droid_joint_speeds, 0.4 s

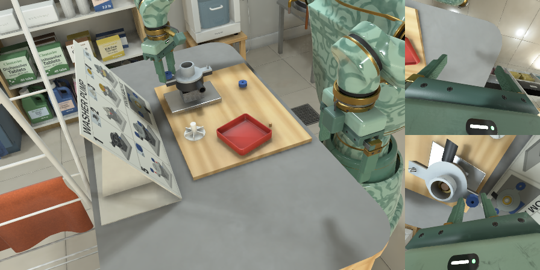R joints 124 20 -112 68 -98 103 -122, 616 -150 124, 0 0 -100, 74 68 0, 38. L joints 154 77 -120 122 154 -127 89, 392 365 169, 0 0 -100, 0 100 0, 110. Torso joints 229. Base. Camera 736 750 658, -16 -74 -66, -94 31 -11

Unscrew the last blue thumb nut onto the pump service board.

[-0.03, 0.01, 0.07, 0.00, -0.08, 0.05, 2.00, 0.65, 0.00, 0.00, 0.00, 0.00, 0.00, 0.00, 0.00, 0.00, 0.000, 0.000, 0.000, 0.000]
